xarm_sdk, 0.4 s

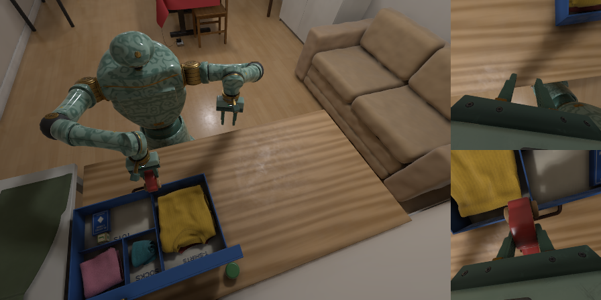R 607 -50 908, 9 0 -100, -4 -100 -1, 38. L 479 324 980, 15 -8 -99, -34 -94 2, 38. Base. Camera 1040 103 1677, -51 20 -84, 31 95 4
right.set_servo_cartesian([607.1, -49.7, 908.4, -179.6, -5.0, -2.3])
right.set_gripper_position(292)
left.set_servo_cartesian([479.0, 324.2, 980.3, 178.7, -9.8, -19.7])
left.set_gripper_position(296)
base.move(0.0, 0.0, 0.0)

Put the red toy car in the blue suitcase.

right.set_servo_cartesian([664.6, -96.2, 909.0, -180.2, -5.0, -0.8])
right.set_gripper_position(254)
left.set_servo_cartesian([479.0, 324.2, 980.0, 178.7, -9.8, -19.7])
base.move(-0.2, -0.1, 0.0)
